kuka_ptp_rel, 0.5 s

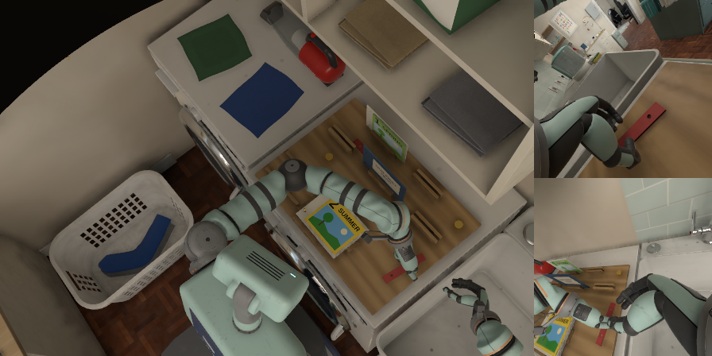R joints 83 96 -62 106 -61 61 -141, 508 -218 1050, -26 85 -46, 87 0 -50, 23, tips 13 22 104, 18 57 105, 4 57 105. L joints 89 26 -63 83 116 -75 -8, 490 -93 885, 0 0 -100, 14 99 0, 18, tips 14 -18 91, 14 -60 92, 5 -37 62. Torso joints 167. Base. Camera 144 -268 2485, 13 36 -92, 78 -61 -13

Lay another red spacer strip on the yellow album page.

R: GRIP(22.3)
L: PTP_REL {A1 -1.31, A2 -0.57, A3 -0.47, A4 -0.51, A5 -1.26, A6 0.73, A7 -0.90}
